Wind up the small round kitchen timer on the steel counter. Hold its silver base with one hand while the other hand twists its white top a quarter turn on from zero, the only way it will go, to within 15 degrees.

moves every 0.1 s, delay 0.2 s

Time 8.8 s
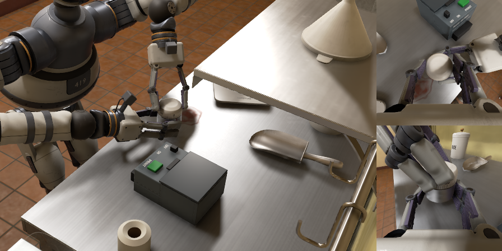C538 R502686487585524546548500412060e392657436 L503673488511578438401501484060e524631586

L500499501499521501500
L500499501500521500500
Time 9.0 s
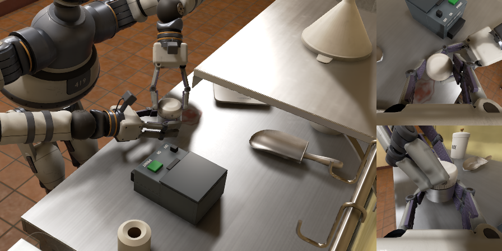C538 R502686487585524546548501412060e392656436 L503673488500578437400501501060e526634587

L500499500500521500500
L500499500500520500500
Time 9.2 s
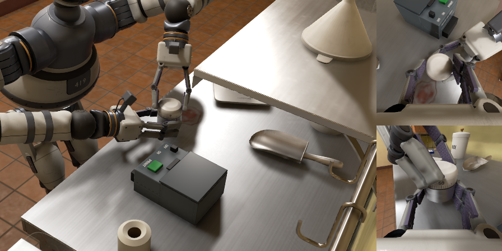C538 R502686487585524546548500412060e392656436 L504673488493578437401500512060e528638588

L500499500500520500500
L500499501500521500500
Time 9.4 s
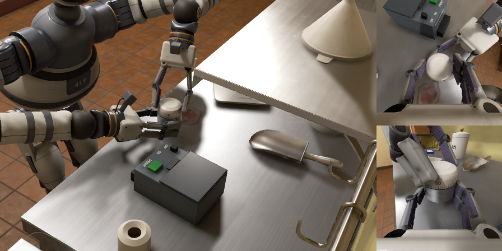C538 R502686487585524546548501412060e392656436 L504673488482578440404501529060e529640587

L500499500500521501500
L501499500500520501500
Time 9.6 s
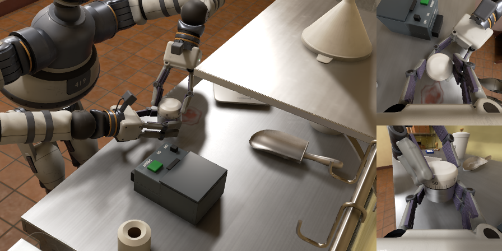C538 R502686487585524546548501412060e392656436 L504673488474578443410501543060e530643585

L501499500499520501500
L500499500499521500500
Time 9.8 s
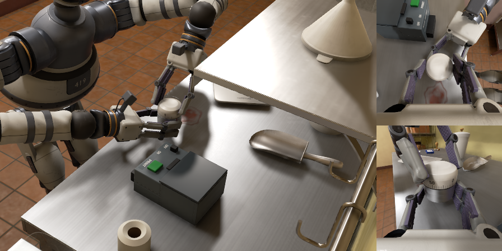C538 R502686487585524546548501412060e392656436 L504673488468578447415500552060e530645583

L500499500500520500500
L500499500500520500500
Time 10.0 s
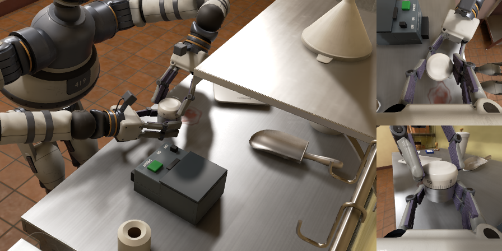C538 R502686487585524546547501412060e392656436 L504673488460578451423500563060e530647580

L500500500500520501500
L501500500500518501500
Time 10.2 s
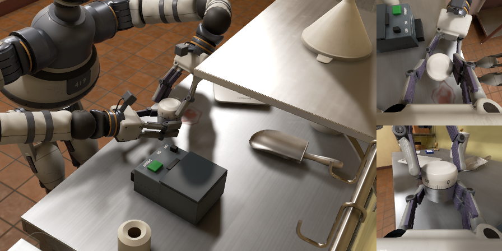C538 R502686487585524546547501412060e392657436 L504673488454578458432500574060e529648575

L501499500500514501500
L500499500500510500500
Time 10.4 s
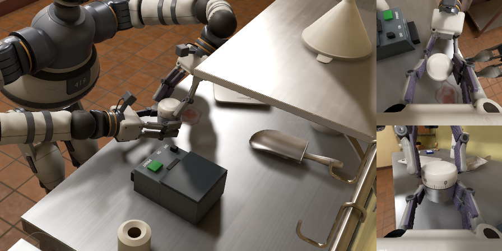C538 R502686487585524546547501412060e392657436 L504673488448578464443500582060e528649571

L500499501500506500500
hold
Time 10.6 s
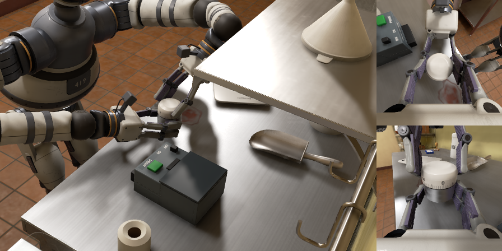C538 R502686487585524546547501412060e392657435 L504673488445578470452500588060e527649569

hold
R499499501500499499530
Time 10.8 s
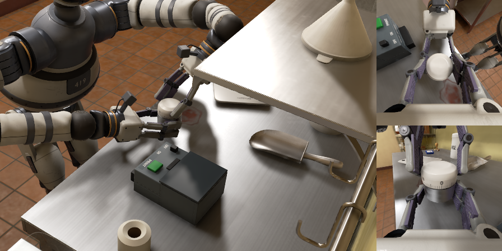C538 R502686487585524547548501412060e392657435 L504673488445578471454500589060e527649568

hold
hold
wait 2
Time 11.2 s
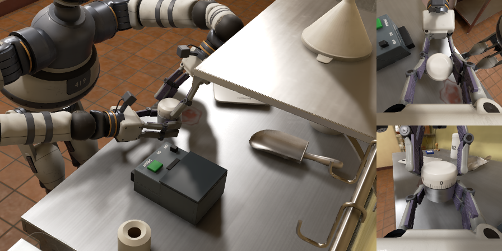C538 R502686487585523547548501412060e392657435 L504673488445578471454500589060e527649568

hold
hold
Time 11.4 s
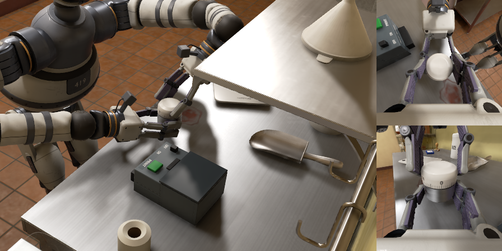C538 R502686487585523547548501412077e392658435 L504673488444578471454500589060e527649568

hold
hold
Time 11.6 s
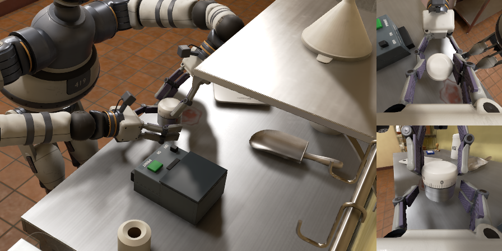C538 R502686487585523547548500412090e392658435 L504673488444578471454500589060e527649568

R495499497
R489497493
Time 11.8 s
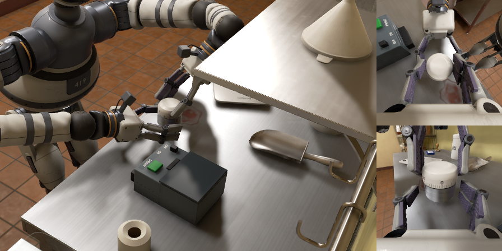C538 R502686487585523547548500412090e392658435 L504673488444578471454500589060e527649568

R481494488
R474492485
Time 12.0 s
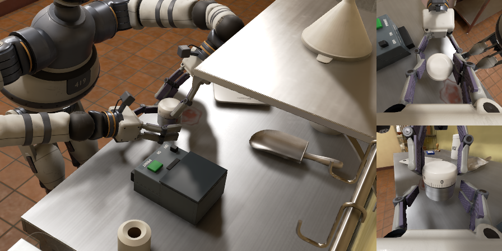C538 R500686486585523547548500412090e389658435 L504673488444578471454500589060e527649568

R469489482
R467486481e457506508 L500500500
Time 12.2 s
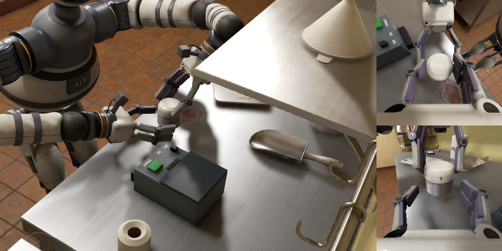C538 R493684482585523547548500412090e382658436 L504673488444578471454500589060e527649568

R471484483 L503501499
R477484487 L507503497
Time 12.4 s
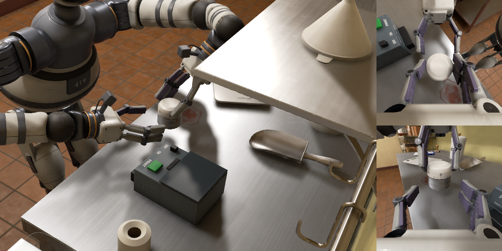C538 R488681479585523547548500412090e374659438 L504673488444578471454500589060e527649568

R486486492 L511507496
R492490495 L513509495
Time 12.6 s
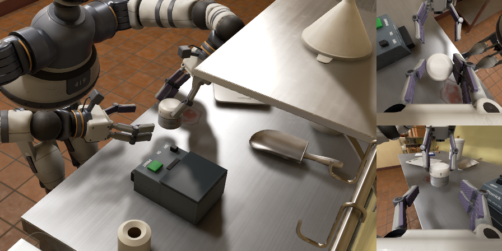C538 R483678477585523547548500412090e367660440 L505673487444578471454500589060e526650567

R496494497 L512511495
L509511496
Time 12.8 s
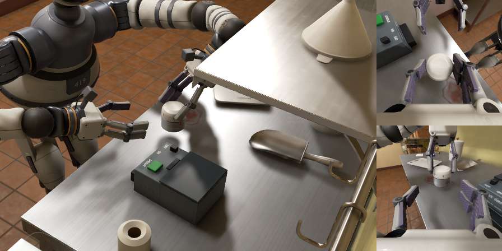C538 R481676475585523547548500412090e365660441 L508675486444578471454500589060e526651566

L506510498
L504508499
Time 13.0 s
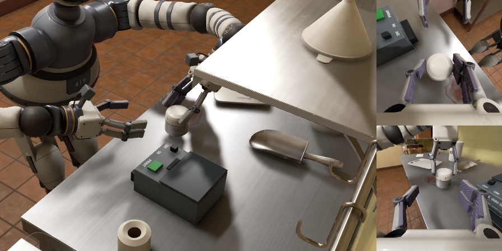C538 R481675475585523547548500412090e364660441 L510678485444578471454500589060e526652565

L502506499
L500504500500500500530
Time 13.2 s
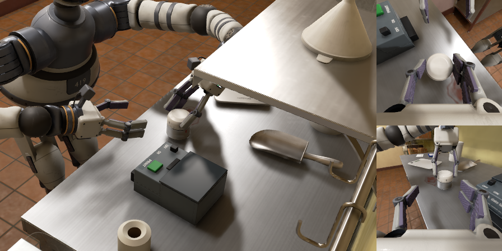C538 R481675475585523547548501412090e364660441 L511680485444578471454500589060e526653564

L500503500
hold
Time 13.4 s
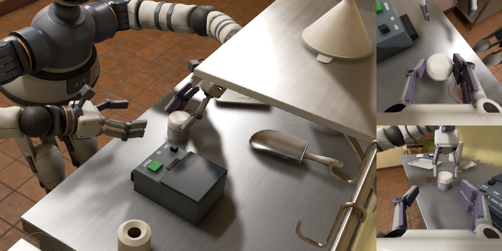C538 R481675475585523547548501412090e364660441 L511681485444578471454500589060e526653564

hold
hold
